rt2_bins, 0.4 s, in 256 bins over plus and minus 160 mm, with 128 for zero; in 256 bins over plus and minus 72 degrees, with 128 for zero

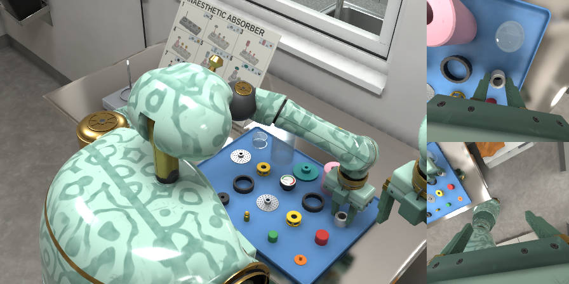R 331 -279 361, 0 0 -100, -5 -100 0, 110. L 534 -14 34, 0 0 -100, 15 -99 0, 32. Base. Camera -208 -497 993, 44 61 -66, 81 -58 0

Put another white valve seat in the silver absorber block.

0 128 128 128 128 128 128 0 127 130 137 128 128 128 211 128 128 128
